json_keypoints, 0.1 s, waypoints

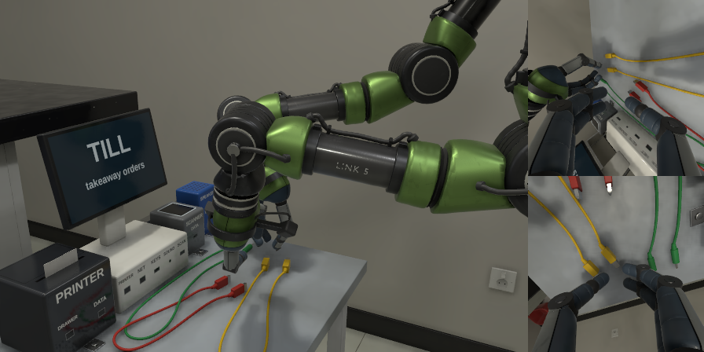R 480 54 50, 0 -6 -100, 96 -27 1, 18, tips 0 -18 145, 12 17 146, -12 17 146. L 449 202 114, 26 -69 -68, 0 70 -71, 25, tips 0 21 145, 12 -21 147, -12 -21 147. Base. Camera 98 821 461, 43 -84 -31, -89 -46 0
{"right": {"points": [480.8, 60.7, 169.5, 462.1, 59.1, 49.5, 498.4, 48.7, 49.9], "thumb": [0.0, -18.0, 145.2], "index": [11.5, 16.9, 146.3], "middle": [-11.5, 16.9, 146.3]}, "left": {"points": [417.8, 284.6, 195.2, 448.9, 218.0, 97.7, 448.7, 186.5, 129.4], "thumb": [0.0, 21.2, 145.5], "index": [11.5, -20.6, 146.9], "middle": [-11.5, -20.6, 146.9]}, "base": [0.0, 0.0, 0.000]}

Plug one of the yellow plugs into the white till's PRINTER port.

{"right": {"points": [482.5, 58.3, 142.4, 463.6, 57.1, 22.4, 499.8, 46.5, 22.7], "index": [11.5, 16.6, 145.3], "middle": [-11.5, 16.6, 145.3]}, "left": {"points": [416.1, 284.0, 195.5, 448.2, 217.8, 98.0, 448.2, 186.2, 129.9], "thumb": [0.0, 21.4, 145.5], "index": [11.5, -20.9, 146.1], "middle": [-11.5, -20.9, 146.1]}, "base": [1.0, -0.1, 0.001]}
